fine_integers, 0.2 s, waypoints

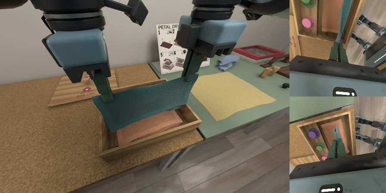R 442 -116 230, 0 0 -100, -95 -31 0, 5. L 373 82 229, 0 -1 -100, -95 -31 1, 4. Base. Head 0 45. Camera 220 -1 374, 71 0 -71, 0 -100 0
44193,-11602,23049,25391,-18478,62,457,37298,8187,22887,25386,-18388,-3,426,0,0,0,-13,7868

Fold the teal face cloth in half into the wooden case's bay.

44177,-11594,23077,25368,-18506,76,0,37260,8259,22895,25375,-18422,-27,0,7,-21,-2,-21,7868
